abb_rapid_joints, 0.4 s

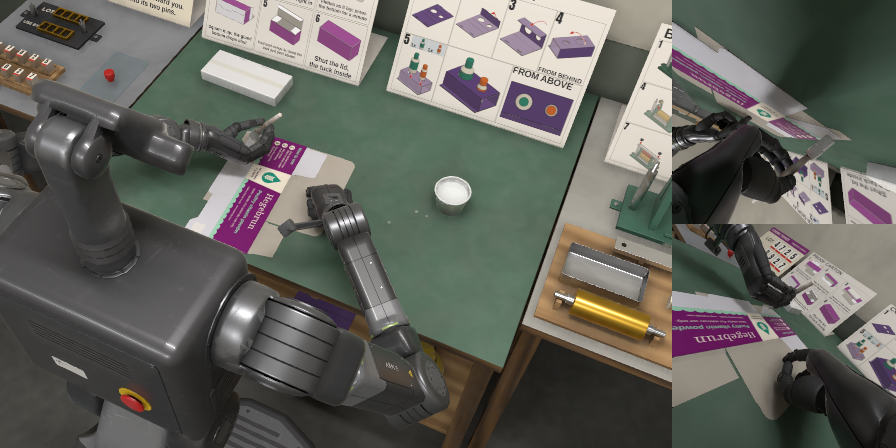R joints 24 26 -44 104 27 -53 16, 466 -45 795, 14 17 -98, 81 54 21, 0, tips 32 78 95, 29 110 122, 5 40 64, -10 38 59, -22 37 54. L joints 45 47 -67 92 96 -13 -163, 578 140 874, 94 -34 0, 26 72 64, 8, tips 15 -34 125, 21 -58 125, 4 -57 125, -13 -53 122, -28 -54 109. Torso joints 312. Base. Camera -319 -427 1976, 54 24 -81, 42 -91 1
T_ROB_R: MoveAbsJ [24.3,26.3,-43.8,103.8,26.7,-52.8,15.5], vmax, fine, tool0;
T_ROB_R: g_MoveTo 0.0;
T_ROB_R: Set_thumb [32.3,78.0,94.6];
T_ROB_R: Set_index [28.6,109.7,121.9];
T_ROB_R: Set_middle [5.4,40.4,64.2];
T_ROB_R: Set_ring [-9.9,37.5,58.7];
T_ROB_R: Set_little [-22.3,37.1,54.2];
T_ROB_L: MoveAbsJ [44.9,47.4,-66.8,91.6,95.7,-13.4,-163.0], vmax, fine, tool0;
T_ROB_L: g_MoveTo 8.5;
T_ROB_L: Set_thumb [14.9,-33.7,124.8];
T_ROB_L: Set_index [21.1,-57.6,125.1];
T_ROB_L: Set_middle [4.3,-56.8,124.8];
T_ROB_L: Set_ring [-12.5,-53.5,121.7];
T_ROB_L: Set_little [-27.9,-54.5,109.5];
Set_torso [311.6];
Set_base [0.0,0.0,0.0];

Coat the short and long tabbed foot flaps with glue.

T_ROB_R: MoveAbsJ [24.4,26.2,-44.0,103.5,26.8,-53.3,15.4], vmax, fine, tool0;
T_ROB_R: Set_thumb [32.7,78.1,95.3];
T_ROB_R: Set_index [28.7,104.5,122.8];
T_ROB_R: Set_middle [5.4,40.4,64.1];
T_ROB_R: Set_ring [-9.8,37.9,59.1];
T_ROB_R: Set_little [-22.2,37.1,54.0];
T_ROB_L: MoveAbsJ [45.2,47.2,-67.1,91.5,95.3,-13.3,-162.4], vmax, fine, tool0;
T_ROB_L: g_MoveTo 0.0;
T_ROB_L: Set_thumb [15.7,-46.8,120.7];
T_ROB_L: Set_index [20.4,-50.8,122.4];
T_ROB_L: Set_middle [3.8,-52.1,122.6];
T_ROB_L: Set_ring [-11.8,-51.1,120.5];
